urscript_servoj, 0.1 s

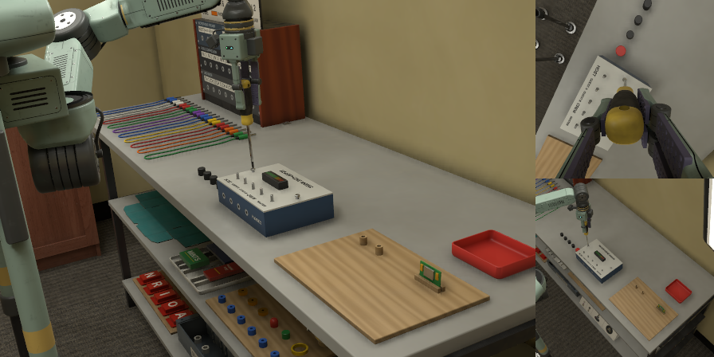R joints -74 116 74 99 61 100 -150, 662 136 230, 0 0 -100, 88 47 0, 30. Torso joints 610. Base. Camera -8 -1182 576, 44 83 -34, 86 -50 -8
servoj([-1.2856, 2.0289, 1.2888, 1.7346, 1.0664, 1.7479, -2.6236])
rq_move(191)
set_torso([0.610])
set_base([0.000, 0.000, 0.0000])

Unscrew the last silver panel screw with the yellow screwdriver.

servoj([-1.2601, 1.9576, 1.2348, 1.7322, 1.1240, 1.8152, -2.1684])
rq_move(215)
